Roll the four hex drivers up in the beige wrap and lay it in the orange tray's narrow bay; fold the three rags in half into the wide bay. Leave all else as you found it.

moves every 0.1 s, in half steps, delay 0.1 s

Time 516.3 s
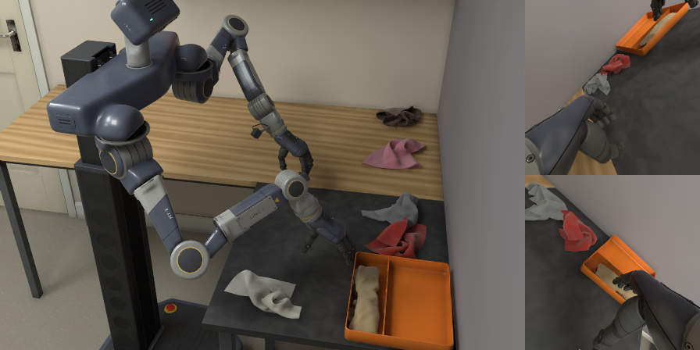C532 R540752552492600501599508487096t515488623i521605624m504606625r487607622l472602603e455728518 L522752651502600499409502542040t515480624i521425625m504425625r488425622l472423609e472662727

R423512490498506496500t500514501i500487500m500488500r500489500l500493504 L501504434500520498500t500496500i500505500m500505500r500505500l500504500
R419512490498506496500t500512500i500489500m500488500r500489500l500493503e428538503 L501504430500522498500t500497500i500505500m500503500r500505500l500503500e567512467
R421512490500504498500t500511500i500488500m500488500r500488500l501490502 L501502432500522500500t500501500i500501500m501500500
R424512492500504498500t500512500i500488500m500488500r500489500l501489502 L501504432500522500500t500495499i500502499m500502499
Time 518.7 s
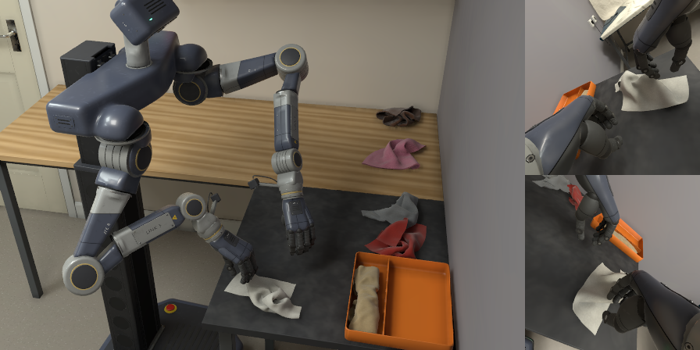C532 R482764547502600499596498473021t515529625i521565625m504564625r487565622l472567610e391732512 L517762568501600498480503598021t515471624i521436625m504435626r488434622l472433610e519662656

R490506503e497482482 L486510447498516500500e506554478
R490506503e501482482 L488512453498514500500
R492508501e503484482 L487514459500512500500
R494510502e505488484 L489514463500508500500
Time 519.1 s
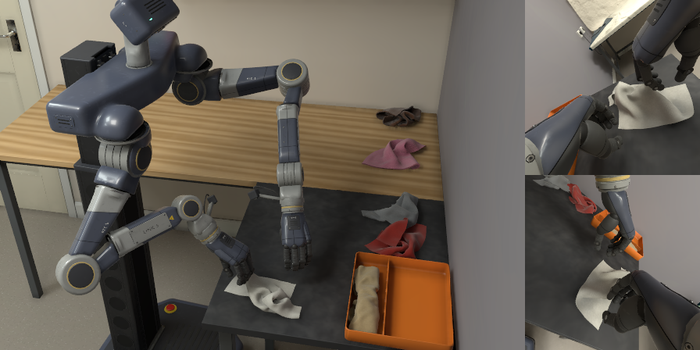C532 R479766548502600500596498472021t515529625i521565625m504564625r487565622l472567610e390728508 L515765556500600497493503600021t515471624i521436625m504435626r488434622l472433610e520672649

R496512502e507488485 L490514469
R498514502e509488485 L492518475
R498512502e507492488 L493516483
Re504496494
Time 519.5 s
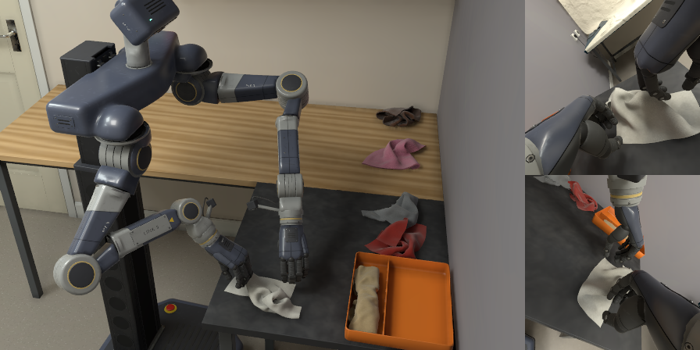C532 R479769548502600500596498472021t515529625i521565625m504564625r487565622l472567610e392725504 L513769549500600498497502600021t515471624i521436625m504435626r488434622l472433610e519678642

L498500502
hold
hold
hold
